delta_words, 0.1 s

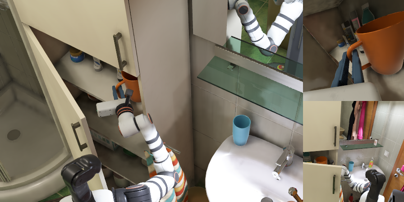R -259 1475 1291, -22 5 97, 97 7 22, 13. Camera 2631, -7 77 64, 100 9 0

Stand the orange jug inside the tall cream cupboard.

R near 2 tipaway 0 close 13
